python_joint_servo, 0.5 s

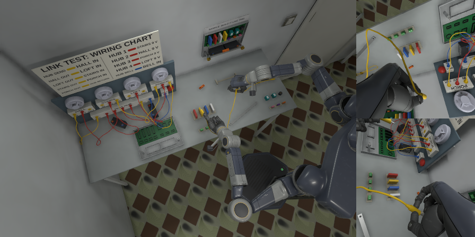R joints 26 89 -77 80 71 -77 31, 576 -62 297, -11 -6 -99, 91 39 -12, 0, tips 18 35 106, 20 56 108, 7 45 63, -10 43 56, -22 42 51. L joints 59 88 -93 104 64 -37 -131, 613 185 327, 96 -27 0, 7 25 97, 0, tips 14 -36 125, 16 -53 126, 7 -44 68, -10 -41 60, -21 -40 54. Torso joints 690. Base. Camera 411 607 1474, 25 -25 -93, -76 -65 -3
right.servo_j([0.446, 1.557, -1.347, 1.402, 1.233, -1.346, 0.542])
right.gripper.move(0.000)
right.move_thumb(0.018, 0.035, 0.106)
right.move_index(0.020, 0.056, 0.108)
right.move_middle(0.007, 0.045, 0.063)
right.move_ring(-0.010, 0.043, 0.056)
right.move_little(-0.022, 0.042, 0.051)
left.servo_j([1.038, 1.542, -1.616, 1.812, 1.111, -0.649, -2.294])
left.gripper.move(0.000)
left.move_thumb(0.014, -0.036, 0.125)
left.move_index(0.016, -0.053, 0.126)
left.move_middle(0.007, -0.044, 0.068)
left.move_ring(-0.010, -0.041, 0.060)
left.move_little(-0.021, -0.040, 0.054)
torso.move(0.690)
base.move(0.000, 0.000, 0.000)

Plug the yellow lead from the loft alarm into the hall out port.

right.servo_j([0.204, 1.591, -1.279, 1.060, 1.413, -1.358, 0.056])
right.move_thumb(0.020, 0.047, 0.100)
right.move_index(0.021, 0.043, 0.101)
right.move_middle(0.007, 0.044, 0.063)
right.move_ring(-0.010, 0.043, 0.055)
right.move_little(-0.021, 0.042, 0.051)
left.servo_j([1.051, 1.539, -1.618, 1.810, 1.117, -0.645, -2.303])
left.move_thumb(0.015, -0.044, 0.123)
left.move_index(0.017, -0.044, 0.123)
left.move_ring(-0.010, -0.041, 0.061)
left.move_little(-0.020, -0.040, 0.055)
torso.move(0.692)
